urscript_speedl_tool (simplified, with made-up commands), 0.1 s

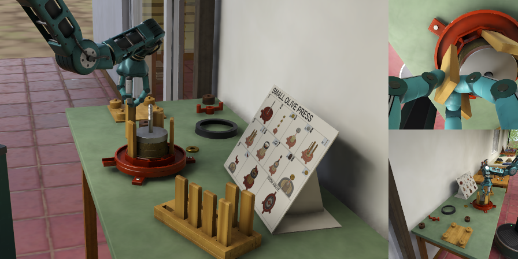R -178 530 1645, -2 100 1, 79 2 -61, 5, tips 0 -19 153, 6 4 148, -6 4 147. Base. Camera 723, 1 35 94, 100 -3 0

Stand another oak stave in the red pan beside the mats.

speedl(in_tool([0.002, 0.004, 0.013, -0.05, 0.00, -0.10]), a=5)
rq_move(236)
set_thumb([0.000, 0.000, 0.000])
set_index([0.000, 0.000, 0.010])
set_middle([0.000, 0.000, 0.000])
set_base([0.000, 0.000, 0.00])
